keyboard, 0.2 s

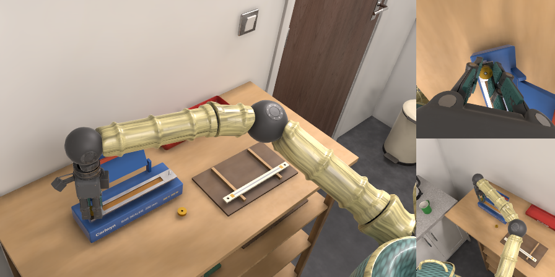R -219 951 721, -1 100 0, -15 0 99, 22. Base. Camera 1054, 6 68 73, 100 -9 0

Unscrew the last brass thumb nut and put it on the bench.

> e12 z13
